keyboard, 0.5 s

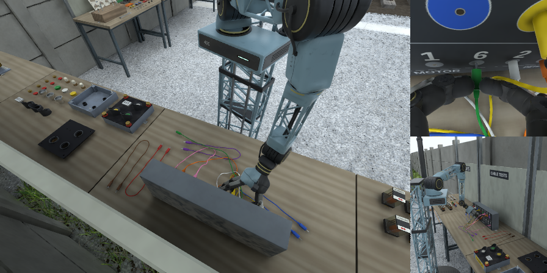R 117 789 264, -49 73 -47, -80 -17 57, 5, tips 0 -17 160, 30 94 177, 0 11 162, -30 95 176. Camera 855, -2 78 62, 100 3 0

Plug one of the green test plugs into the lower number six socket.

> a4 r1 s5 e1 x5 thumb 0 -9 6 index 0 14 -7 middle 0 15 11 ring 0 13 -7
